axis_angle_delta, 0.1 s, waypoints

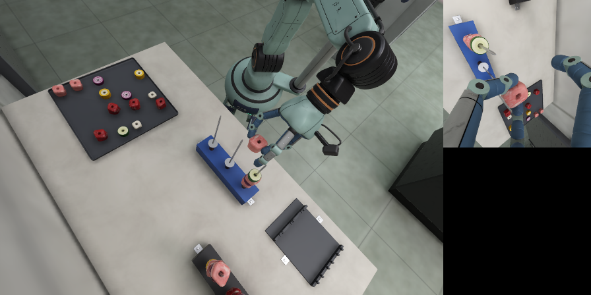R 526 50 317, 45 -33 -83, 19 -87 45, 57, tips 0 -7 146, 50 29 147, -38 23 147. Base. Camera 773 -45 743, -44 0 -90, -32 93 16

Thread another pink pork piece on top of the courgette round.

position: 0.6 2.2 -0.5; rotation: -0.17 -0.71 0.68 0.7; gripper: 4.2; thumb: 0.0 0.4 -0.2; index: 0.0 0.0 0.0; middle: 0.8 -0.6 -0.1
base: 0.0 0.0 0.0
